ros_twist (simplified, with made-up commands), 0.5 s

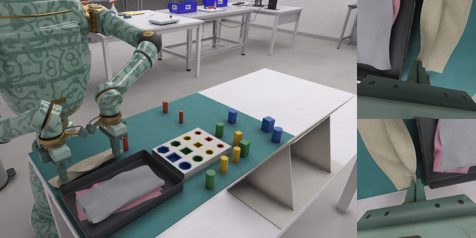R 498 -132 802, 4 0 -100, 100 0 4, 2. L 495 54 803, 5 0 -100, -100 0 -5, 2. Base. Camera 1205 -292 1367, -65 58 -49, 66 75 1

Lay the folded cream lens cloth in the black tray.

right_twist: {linear: {x: 0.004, y: -0.003, z: 0.093}, angular: {x: 0.01, y: -0.13, z: 0.00}}
right_gripper: {position: 0.000}
left_twist: {linear: {x: 0.011, y: -0.001, z: 0.094}, angular: {x: 0.00, y: -0.13, z: 0.00}}
left_gripper: {position: 0.003}
cmd_vel: {linear: {x: 0.000, y: 0.000}, angular: {z: 0.000}}
